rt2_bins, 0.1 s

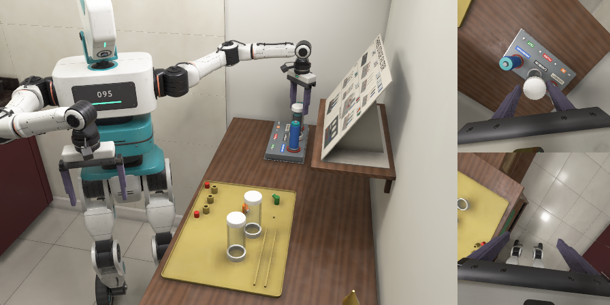R 508 -15 252, 0 0 -100, 0 -100 0, 128. L -64 759 181, 0 1 -100, -92 -38 0, 69. Base. Camera 1505 192 985, -84 14 -53, 17 99 -1

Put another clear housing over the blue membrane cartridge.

0 128 128 128 128 128 128 0 129 128 134 128 128 128 118 128 128 128
